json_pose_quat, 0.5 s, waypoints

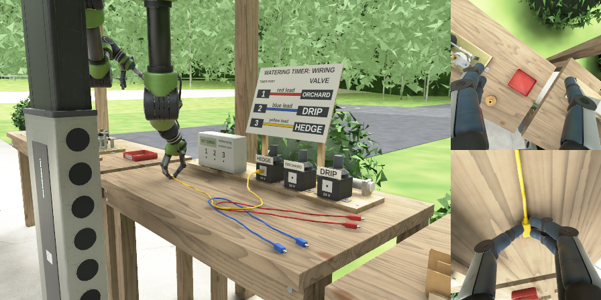R 353 122 18, -5 19 -98, -98 19 9, 7, tips 0 -11 144, 12 13 146, -12 13 146. L 512 656 386, 46 9 -88, 43 -90 12, 126, tips 0 75 145, 12 -74 147, -12 -74 147. Base. Camera -496 -1077 373, 68 71 -17, 72 -69 -1
{"right": {"position": [0.353, 0.122, 0.018], "rotation": [0.041, -0.631, 0.770, 0.090], "gripper": 0.007, "thumb": [0.000, -0.011, 0.144], "index": [0.012, 0.013, 0.146], "middle": [-0.012, 0.013, 0.146]}, "left": {"position": [0.512, 0.656, 0.386], "rotation": [0.008, 0.944, 0.228, 0.241], "gripper": 0.126, "thumb": [0.000, 0.075, 0.145], "index": [0.012, -0.074, 0.147], "middle": [-0.012, -0.074, 0.147]}, "base": [0.000, 0.000, 0.000]}

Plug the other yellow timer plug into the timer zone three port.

{"right": {"position": [0.357, 0.113, 0.053], "rotation": [0.144, -0.571, 0.804, 0.082], "gripper": 0.000, "thumb": [0.000, 0.006, 0.137], "index": [0.012, -0.002, 0.140], "middle": [-0.012, -0.002, 0.140]}}
